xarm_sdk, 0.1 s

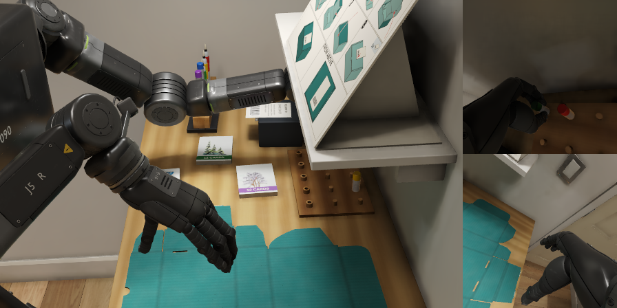R 408 -200 261, 0 0 -100, 100 0 0, 96, tips 15 -12 123, 21 106 124, 4 106 125, -13 107 122, -28 104 102. L 625 456 41, 7 1 -100, -75 -66 -6, 8, tips 16 -38 123, 23 -61 125, 5 -59 124, -9 -41 57, -21 -41 52. Base. Camera 598 -794 807, -17 83 -54, 99 17 -5
right.set_servo_cartesian([408.4, -200.1, 260.9, 179.9, -0.1, 90.0])
right.set_gripper_position(850)
right.move_thumb(14.9, -12.1, 123.1)
right.move_index(21.1, 105.7, 124.2)
right.move_middle(3.9, 106.3, 125.3)
right.move_ring(-12.5, 106.7, 121.6)
right.move_little(-28.1, 104.4, 102.2)
left.set_servo_cartesian([624.9, 455.5, 41.3, -176.4, -2.2, -48.7])
left.set_gripper_position(67)
left.move_thumb(15.8, -37.8, 122.5)
left.move_index(23.3, -61.3, 124.6)
left.move_middle(5.4, -59.4, 124.4)
left.move_ring(-9.4, -41.0, 57.1)
left.move_little(-21.3, -40.7, 51.7)
base.move(0.0, 0.0, 0.0)

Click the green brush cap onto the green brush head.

right.set_servo_cartesian([407.9, -200.1, 261.2, 179.7, -0.1, 90.0])
left.set_servo_cartesian([617.8, 456.0, 57.9, -169.8, -6.1, -49.2])
left.set_gripper_position(0)
left.move_thumb(17.0, -60.6, 112.1)
left.move_index(20.9, -46.4, 119.1)
left.move_middle(5.5, -45.9, 117.9)
left.move_ring(-9.9, -41.5, 56.7)
left.move_little(-21.0, -40.6, 51.8)
base.move(0.0, 0.1, 0.0)
